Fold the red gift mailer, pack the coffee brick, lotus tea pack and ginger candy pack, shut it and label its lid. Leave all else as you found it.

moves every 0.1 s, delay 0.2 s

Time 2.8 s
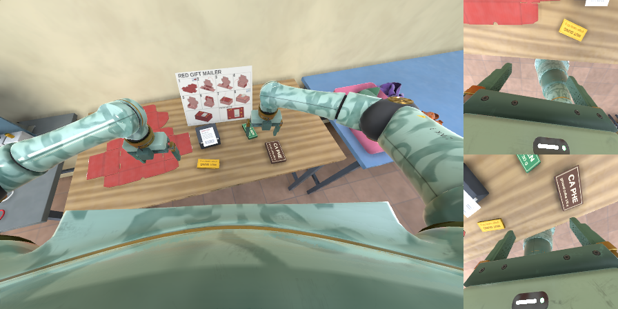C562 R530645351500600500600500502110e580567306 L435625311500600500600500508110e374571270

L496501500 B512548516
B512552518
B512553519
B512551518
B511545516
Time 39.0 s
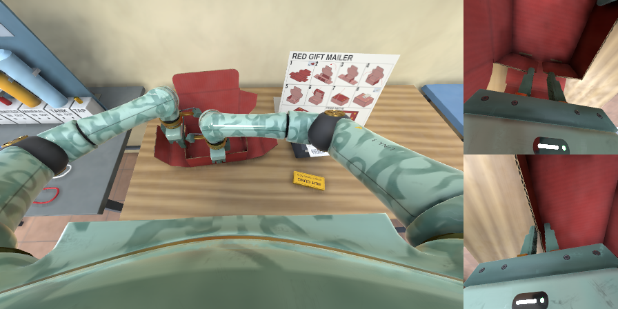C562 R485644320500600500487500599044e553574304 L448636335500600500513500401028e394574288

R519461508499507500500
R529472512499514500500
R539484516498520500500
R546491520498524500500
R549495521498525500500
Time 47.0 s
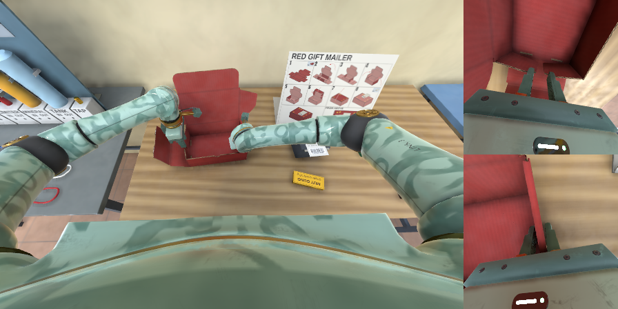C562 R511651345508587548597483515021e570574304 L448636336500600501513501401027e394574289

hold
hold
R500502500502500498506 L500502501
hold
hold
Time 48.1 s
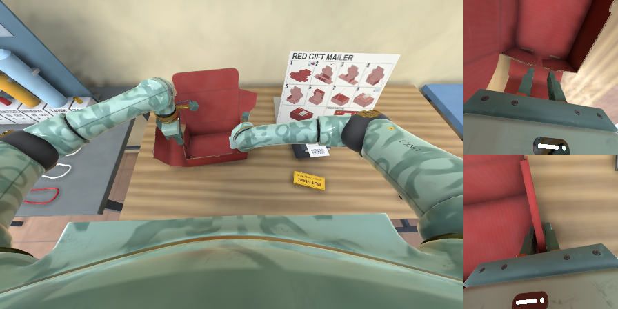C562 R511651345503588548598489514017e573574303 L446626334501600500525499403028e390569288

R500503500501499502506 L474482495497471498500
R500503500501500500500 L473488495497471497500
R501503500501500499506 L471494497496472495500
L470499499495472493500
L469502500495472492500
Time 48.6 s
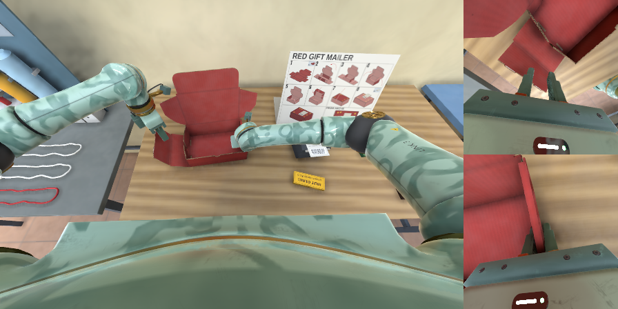C562 R511650345500588547599493514014e575574302 L433619332506600496566493425028e381562283

L469504500495472492500
L470504500495473492500
L472507500496473492500
L477512500496474491500
L491526499497477489500
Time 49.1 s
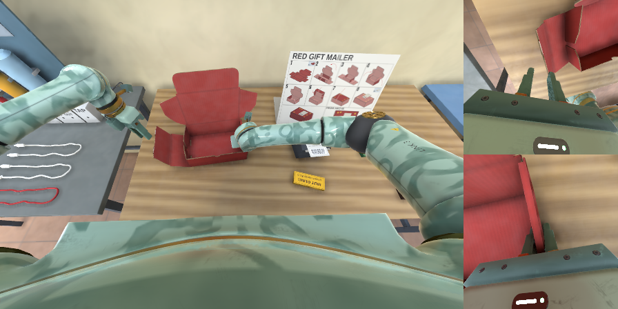C562 R511650345500588547599493514014e575574302 L415621332525597495593475474028e371559270

L506539499499479486500
L514546498500482486500
L516545497501484487500
L511528498501490492500
L504510499501497497500
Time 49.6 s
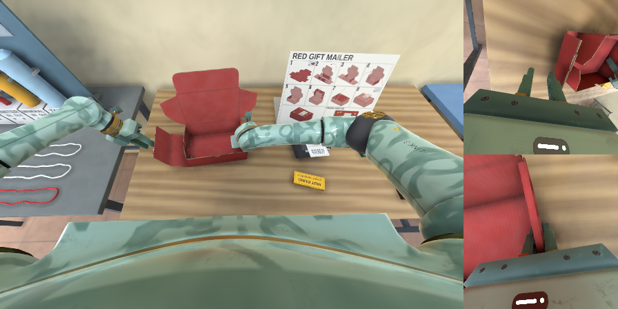C562 R511650345500588547599493514014e575574302 L417640331547588505587452511028e371567263

hold
hold
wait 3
L501499500
L502499500
L502499500
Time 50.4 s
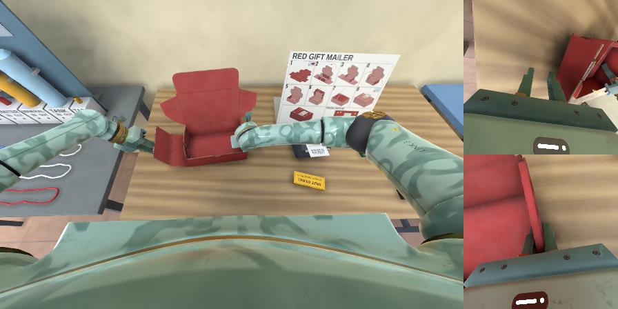C562 R511650345500588547599493514014e575574302 L418643331550587507586450513028e371569263

hold
hold
hold
L514495503501500496524
L528490506502499492500
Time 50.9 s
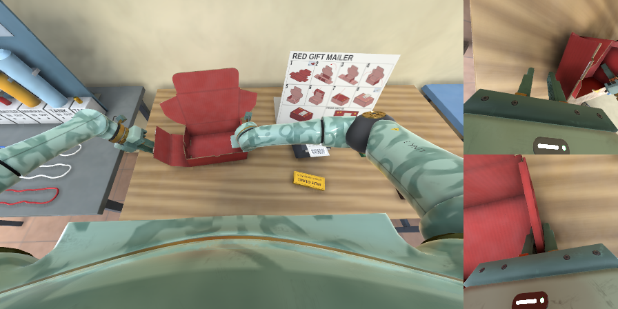C562 R511650345500588547599493514014e575574302 L419643331550587507586450513028e371569263

L535488506502500491500
L536487506501500491500
L537490506501500492500
L536494506501500495500
L535498505500500499500
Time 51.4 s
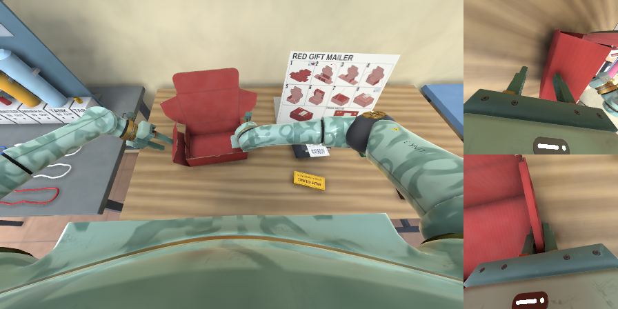C562 R511650345499588547599493514014e575574302 L436637334562578510577437512052e374572266

L534500505499500502500
L532502505499500505500
L527502504499500507500
L518504502498500510500
L508506501497500514500
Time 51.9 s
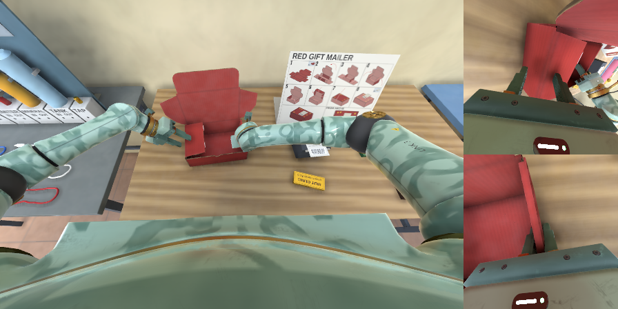C562 R511650345499588547599493514013e575574302 L451636337560579509578439512052e379575271

L503507501498500516500
L501507500498500516500
L501508500497500515500
L500508500497500515500
L500508500498500515500
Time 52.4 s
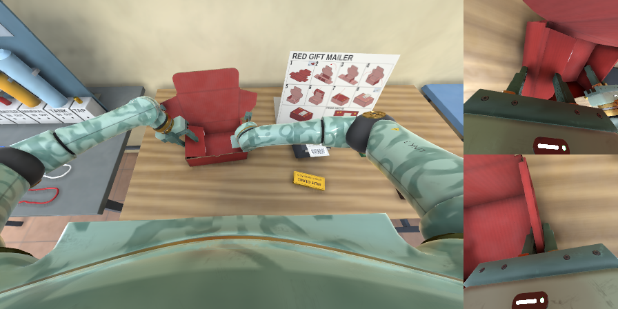C562 R511650345499588547599493514013e575574302 L455638337538592506591461514052e385573280

L499509500499500516500
L496510500506499515500
L494511500515498514500
L492511499519498513500
L492509499520498512500
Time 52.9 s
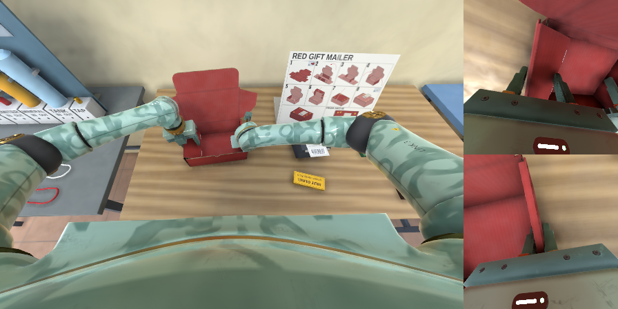C562 R510650345499588547599493514013e575574302 L453644337509599514598489515053e392573287

L492507500521499510500
L493505500520499508500
L495503500513500505500
hold
hold
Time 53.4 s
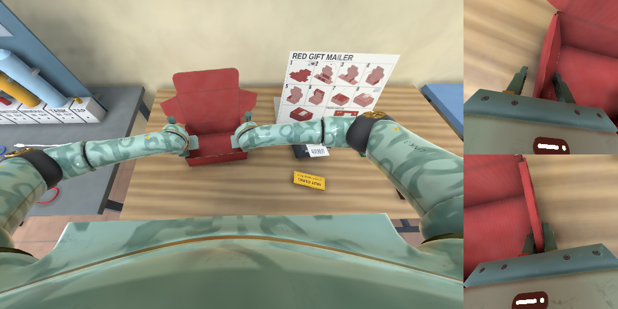C562 R511650345499588547599493514013e575574302 L451647337494589546599499515053e391579281

hold
L499501500499500501460
L499501500500500501460
L499501500500500500460
L496500500500499501474
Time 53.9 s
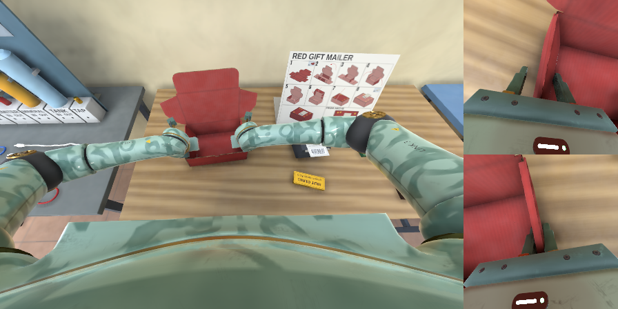C562 R510650345499588547599494515014e574574302 L451647337494588547599499514026e391579281

hold
L500499500
hold
hold
hold
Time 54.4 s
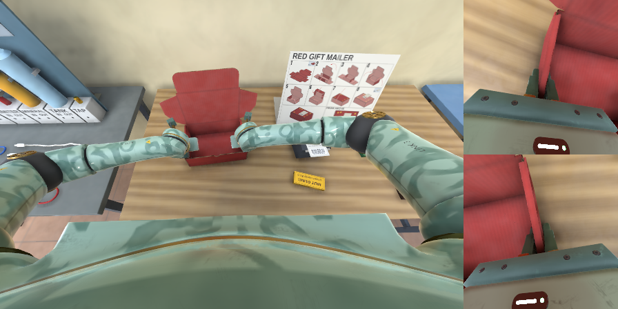C562 R510650345499588547599493515014e575574302 L450647337493588547599500515010e391579281

hold
L498501499498500508506
L495503499497500515500
L495509499497499516506
L496514499498499512506e517506508
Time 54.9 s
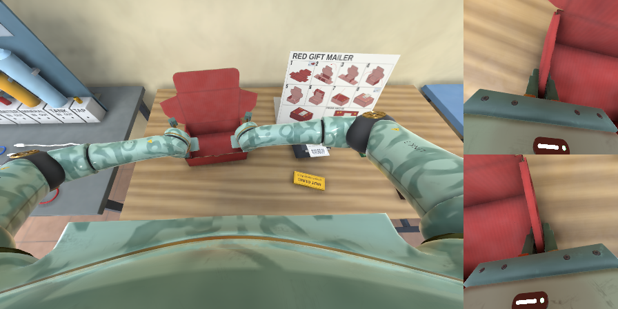C562 R510650345499588547599493515013e575574302 L450648337486588546599508514013e394580283

L496520499498499510506
L496525499498499508506
L497522498498499507506
L497520499499499505506
L498518499501499503506
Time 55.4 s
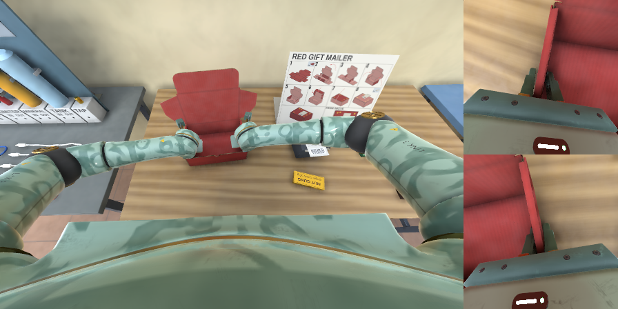C562 R510651346499588547599493514013e574574303 L449651337476587543597520514023e399582286

hold
R502504501502500499506 L498516500
hold
hold
hold
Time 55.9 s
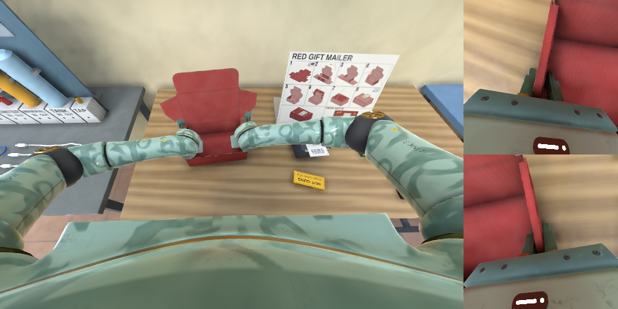C562 R510651345499588547599493514013e575574303 L449651337476588542597520513023e399582286

L498517500
hold
hold
R502503503502500497531 L499511500502499501521
R502502504502500496500 L499505501503499498500
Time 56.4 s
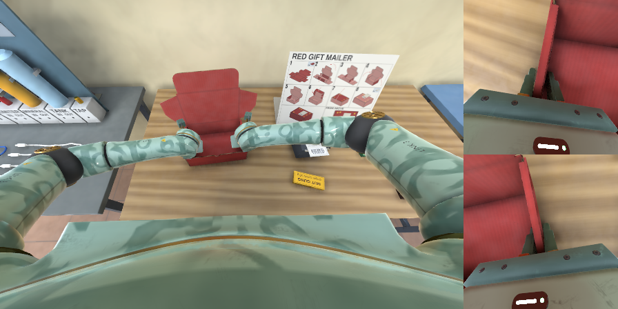C562 R510651345499588547599493514013e575574303 L449651337476588542597520513023e399582286

R501501504502500495500 L500498501504499496500
R501498504 L500491501504499494500
R499484502499500502500 L501478501503500492500
R498469501497500507500e516481505 L502466501500500490500e481481498
R498464499493500506500 L502464499495500491500e485477504
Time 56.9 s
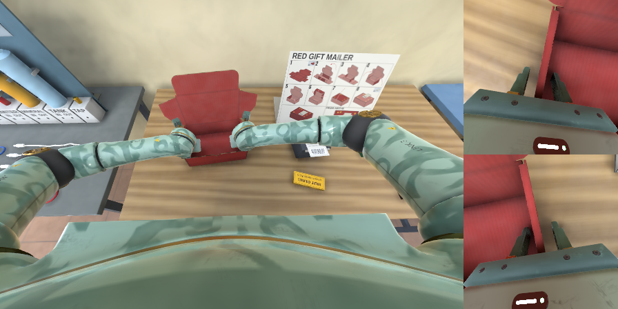C562 R511649346504588548598488514044e573573302 L449648336483589543598511515044e396580283

R499466498488500503500 L502466499490500494500
R498468498486500501500 L501468499487500496500
R499470498486500500500 L501470500487499496500
R499481498491500500500 L501481499492500497500
R499492499 L501493499497500499500
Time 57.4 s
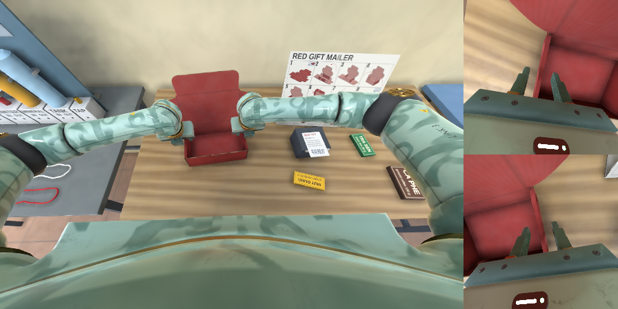C562 R510630345497595530599498515044e578560307 L450628336495596528599500515044e388568287

hold
hold
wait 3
L499501499
hold
hold
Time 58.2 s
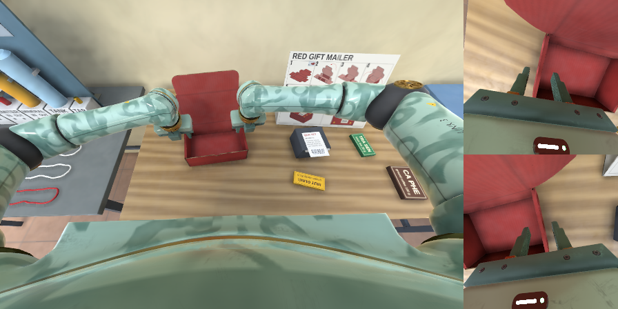C562 R510628345497596527599499515044e578559308 L450627336496597526599500515044e388567287

hold
R508493485496497499540 L500478500
R515486470493493498540 L500460500
R518483464492492498540 L500468499
R516485466491493497526 L500488499
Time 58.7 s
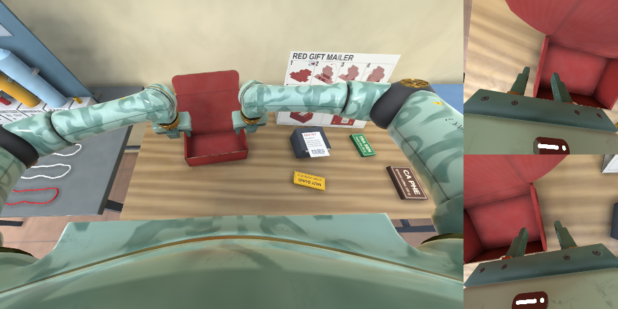C562 R513625339497598522598499519084e582557307 L450619336496597526599500515044e387563288

R509490479494495498500
R503497493497498499500
hold
hold
hold
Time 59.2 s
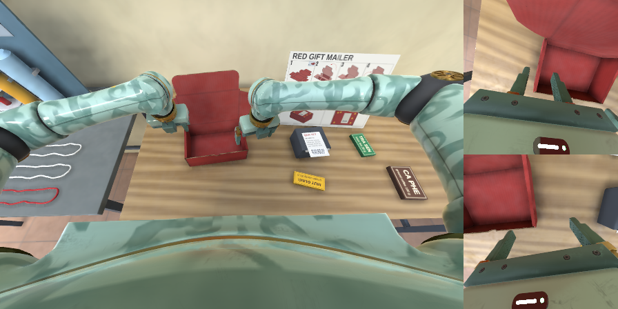C562 R517621330498599513596498526110e587553306 L449616336496597526599500515044e387561289

hold
B500497498
B501488493
B502476487
R504500500 B503464480
B504454475
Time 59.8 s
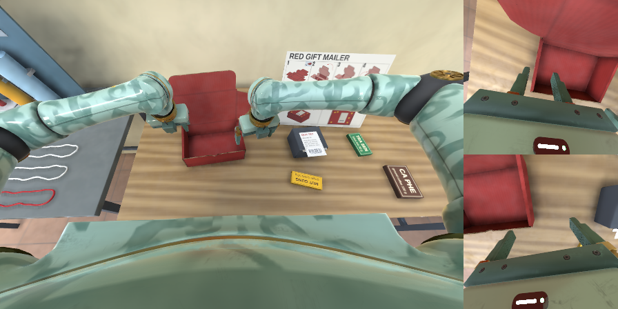C562 R518621330499599513596498526110e588553306 L450616336497597526599499515044e388561289

B504447471
B504443469
B504442468
B504443468
B504448471
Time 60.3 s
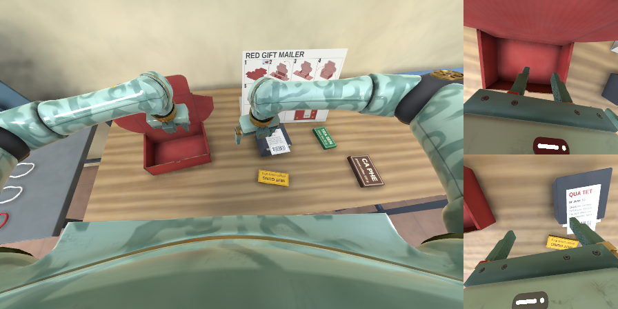C562 R517621330498599513596498526110e587553306 L449616336496597526599500515044e387561289

B504456476
B503466481
B502478488
B501489494
B502491495
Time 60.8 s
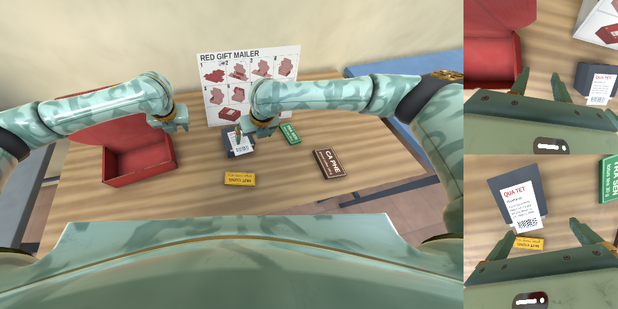C562 R517621330498599513596499526110e586553306 L449616336496597526599500515044e386561289

B506482490
B510469483
B513458476
B515449472
B516443469
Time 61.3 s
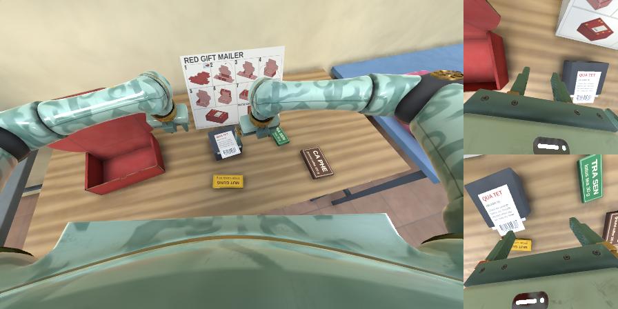C562 R517621330498599513596498526110e587553306 L450616336496597526599500515044e387561289

B517441467
B516442468
B515446471
B514454475
B511465480
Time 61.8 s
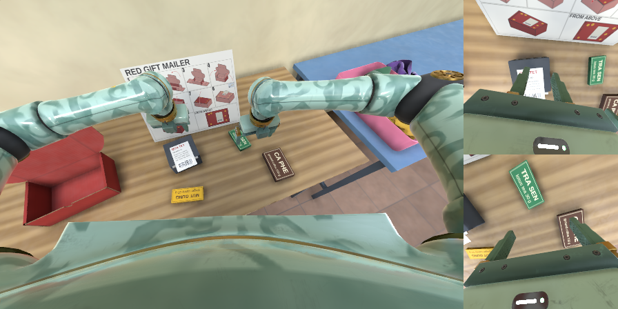C562 R517621330498599513596499526110e586553305 L449616336496597526599500515044e386561289

B507477487
hold
hold
hold
hold
